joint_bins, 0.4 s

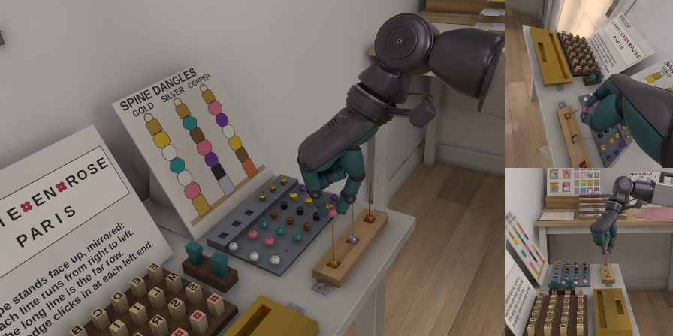R joints -21 99 91 25 -75 -42, 600 303 912, -7 -2 -100, 46 88 -5, 0, tips 15 38 122, 16 63 122, 7 32 72, -8 29 65, -17 31 58. Torso joints 528. Base. Camera 186 635 1300, 76 -39 -51, -51 -85 -11

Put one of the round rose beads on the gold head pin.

126 127 122 129 130 130 0 128 128 128 128 128 128 128 128 128 128 128 128 128 128 128 128 128 128 128
